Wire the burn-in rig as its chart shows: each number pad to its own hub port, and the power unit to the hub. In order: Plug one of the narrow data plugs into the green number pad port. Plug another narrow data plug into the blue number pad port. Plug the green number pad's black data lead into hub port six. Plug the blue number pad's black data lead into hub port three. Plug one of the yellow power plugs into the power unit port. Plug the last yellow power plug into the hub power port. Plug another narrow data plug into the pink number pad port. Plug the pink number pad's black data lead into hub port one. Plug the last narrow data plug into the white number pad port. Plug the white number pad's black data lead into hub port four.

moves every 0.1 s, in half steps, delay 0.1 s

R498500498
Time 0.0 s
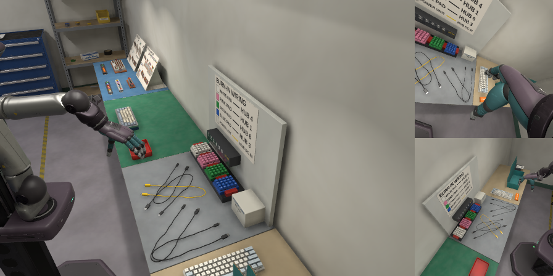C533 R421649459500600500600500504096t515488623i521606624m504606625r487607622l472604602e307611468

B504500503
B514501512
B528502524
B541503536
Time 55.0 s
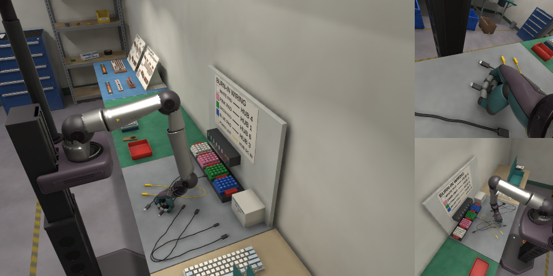C533 R439760496487597480415500553000t518537605i520552607m506543572r490540564l479539558e453628513

Ri503484489m500500497r500500497
Rt502518489m500500497l500500498
Rm500500497r500500497l500500498
hold
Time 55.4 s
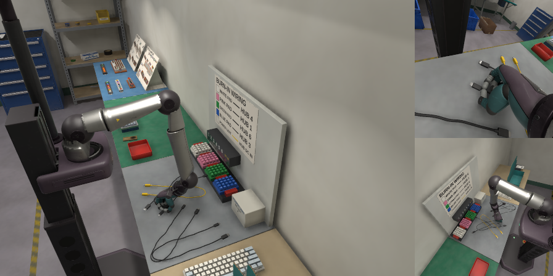C533 R439760496487597480415500553000t518537606i519552607m506543568r490540561l479540555e453627513

Ri504483488m500500497r500501497l500501498
R498500498
R498490498t503519488m500500497r500501498l500501498
R498478498
R498464498t502518490i504484489m500501498r500501499l500501498
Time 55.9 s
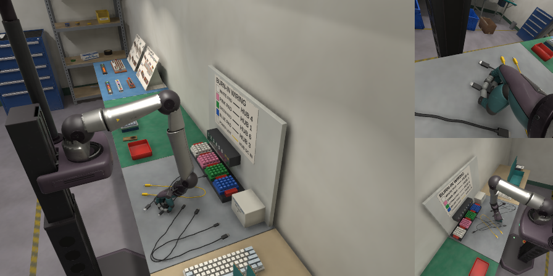C533 R439760496487597480415500553000t518537606i519551608m506543564r490541558l478541552e453627513

R498456500t502514493i503488492r500501499
R498456500t501509495i502491494m500501499r500501499
R498460498t501510495m500501499r500501499
R498474498m500501500r499502499
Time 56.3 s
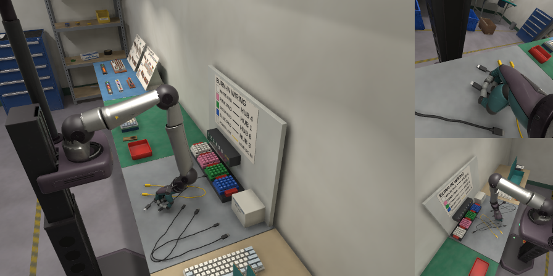C533 R438755496488597480415500553000t518538607i519552608m506544563r490542556l478542551e452621514

hold
hold
R500498498
hold
hold
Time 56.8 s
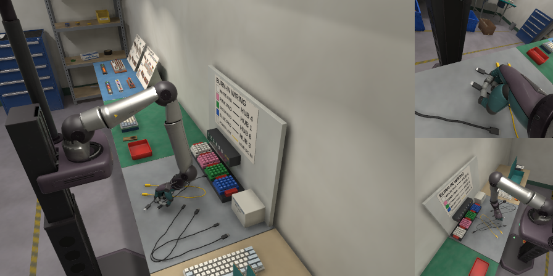C533 R438751496487597480415500553000t518538607i519552608m506545562r490543555l478542550e451618514

R502494500500504500500
R504488501500512500500
R506484503500522500500
R509484505502534500500e507484461
R513486506502544498500
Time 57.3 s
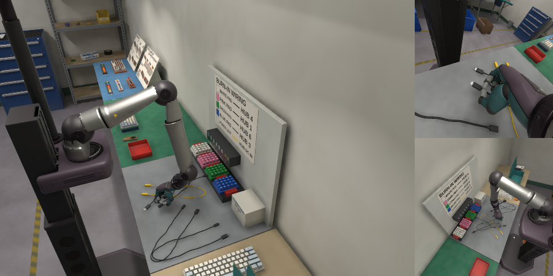C533 R439749496486597480418500557000t518538607i519552608m506545562r489543555l478542550e451617513

R515488508504554497500
R517490508502562498500
R517492508502566498500
R519492510502568498500
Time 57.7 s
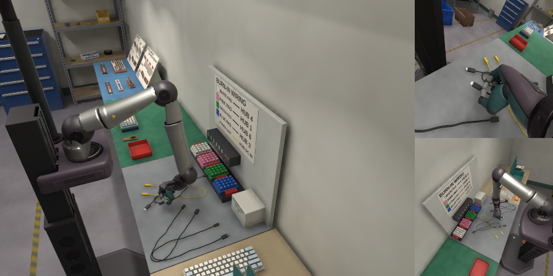C533 R441747498482597486438500578000t518538607i519552608m506545562r489543555l478542550e452615505

R519494508502570498500
R517494508502570498500e501482433
R517496506501570496500
R515496508501570496500
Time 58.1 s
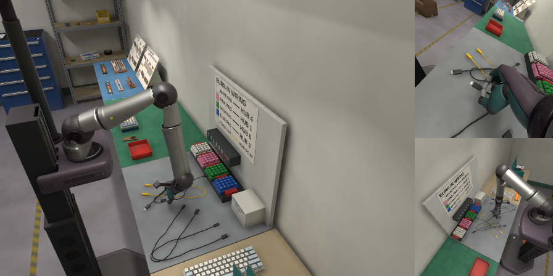C533 R445746499479598494473500596000t518538607i519552608m506545562r489543555l478542550e453612495

R515496506501570496500
R515496506501570496500t501512493i502489492
R515496506499570496500t501510495i502490494
R515498506499570496500t501511494i502489493
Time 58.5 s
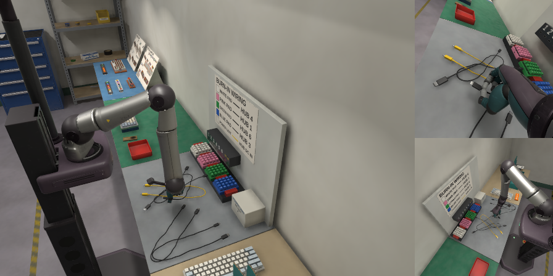C533 R448746501480598503513500599000t518538607i519552608m506545562r489543555l478542550e452610484

R513498506499568496500t501510495i501490494
R513498506499568496500
R513498504499570496500t501511494i502489493
R513498504498570498500t501510494i501490493
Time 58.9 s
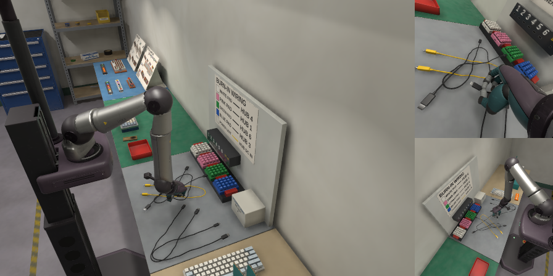C533 R451746503485598510551499586000t518538607i520552609m506545562r489543555l478542550e451608476

R511500505498570498500
R511500507498570498500
R511500507497570496500t502512493i503488492
R513500504496570497500t502511494i503489493
